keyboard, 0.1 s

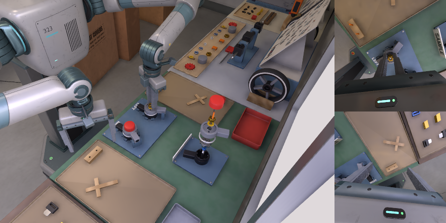R -222 694 483, 0 100 0, -94 0 -33, 128. L -33 762 740, 0 100 0, 57 0 -83, 22. Base. Camera 1642, 3 74 67, 100 -4 0

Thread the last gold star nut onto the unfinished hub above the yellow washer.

L> s2 e12 x8
